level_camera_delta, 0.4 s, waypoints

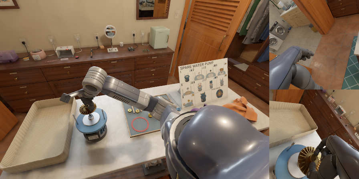R -223 446 409, 0 100 -2, -70 1 71, 10, tips 17 29 107, 18 63 108, 7 45 63, -10 42 56, -22 42 51. L -558 344 -107, -1 100 0, 89 1 -45, 96, tips 15 12 123, 21 -106 124, 4 -106 125, -13 -107 122, -28 -104 102. Base. Head -43 40. Camera 660, 0 63 77, 100 0 0

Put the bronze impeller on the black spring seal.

R500510500500500500490t500505497i501492496m500500500r500500500l500500500 L500500500500500500500 B500500500
